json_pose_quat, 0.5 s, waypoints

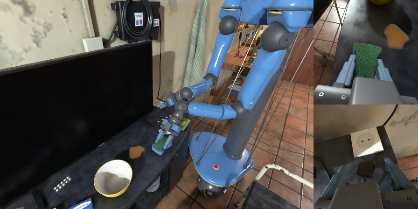R 497 -39 783, 48 -55 -68, -76 -65 0, 80. L 553 312 767, 52 53 -67, 71 -70 0, 44. Camera 612 846 1370, -5 -83 -55, -100 6 0
{"right": {"position": [0.497, -0.039, 0.783], "rotation": [0.165, 0.834, -0.382, 0.363], "gripper": 0.080}, "left": {"position": [0.553, 0.312, 0.767], "rotation": [0.157, -0.843, -0.351, -0.376], "gripper": 0.044}}

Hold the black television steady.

{"right": {"position": [0.509, -0.037, 0.856], "rotation": [0.080, 0.896, -0.202, 0.388]}, "left": {"position": [0.553, 0.313, 0.779], "gripper": 0.043}}
